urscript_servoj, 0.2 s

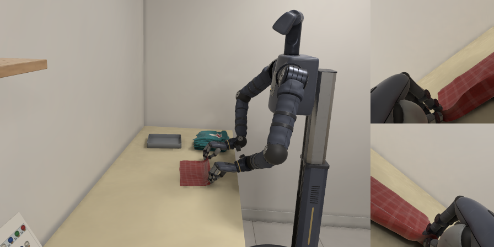R joints 43 42 -118 97 -52 -72 131, 444 -173 32, 58 9 -81, 80 13 59, 0, tips 14 38 124, 21 50 126, 6 48 125, -13 47 122, -28 49 109. L joints 14 33 -86 98 -57 -81 112, 400 136 31, 57 9 -81, -80 -13 -58, 0, tips 18 -40 124, 23 -53 126, 3 -46 124, -13 -47 122, -28 -49 109. Torso joints 847. Base. Camera 357 1784 726, 10 -96 -24, -99 -11 3
servoj([0.7584, 0.7340, -2.0666, 1.6871, -0.9146, -1.2530, 2.2831]) # right
rq_move(255) # right
set_thumb([0.014, 0.038, 0.124]) # right
set_index([0.021, 0.050, 0.126]) # right
set_middle([0.006, 0.048, 0.125]) # right
set_ring([-0.013, 0.047, 0.122]) # right
set_little([-0.028, 0.049, 0.109]) # right
servoj([0.2475, 0.5817, -1.4926, 1.7060, -0.9868, -1.4144, 1.9507]) # left
rq_move(255) # left
set_thumb([0.018, -0.040, 0.124]) # left
set_index([0.023, -0.053, 0.126]) # left
set_middle([0.003, -0.046, 0.124]) # left
set_ring([-0.013, -0.047, 0.122]) # left
set_little([-0.028, -0.049, 0.109]) # left
set_torso([0.847])
set_base([0.000, 0.000, 0.0000])

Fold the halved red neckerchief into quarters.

servoj([0.7321, 0.7324, -2.0694, 1.6755, -0.9400, -1.2706, 2.2979]) # right
set_thumb([0.019, 0.068, 0.111]) # right
set_index([0.019, 0.031, 0.116]) # right
set_middle([0.005, 0.040, 0.121]) # right
servoj([0.2282, 0.5738, -1.4988, 1.6955, -1.0065, -1.4244, 1.9615]) # left
set_thumb([0.019, -0.068, 0.111]) # left
set_index([0.019, -0.032, 0.117]) # left
set_middle([0.004, -0.040, 0.121]) # left
set_little([-0.028, -0.050, 0.109]) # left
set_base([0.000, 0.000, 0.0001])
